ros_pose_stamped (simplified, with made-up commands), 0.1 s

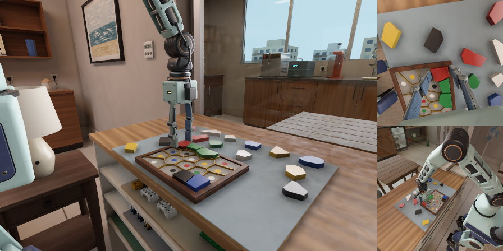R 476 140 52, 0 0 -100, 99 15 0, 57. Base. Camera 105 -328 271, 62 73 -29, 76 -66 -2
pose: {position: {x: 0.4761, y: 0.1401, z: 0.0523}, orientation: {x: -0.652, y: -0.758, z: -0.001, w: 0.001}}
gripper: {position: 0.0570}
base: {forward: 0.0000, left: 0.0000, turn_left: 0.000}

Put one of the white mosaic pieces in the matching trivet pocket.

pose: {position: {x: 0.4761, y: 0.1401, z: 0.0563}, orientation: {x: -0.652, y: -0.758, z: -0.002, w: 0.001}}
gripper: {position: 0.0639}
base: {forward: -0.0001, left: 0.0000, turn_left: 0.000}
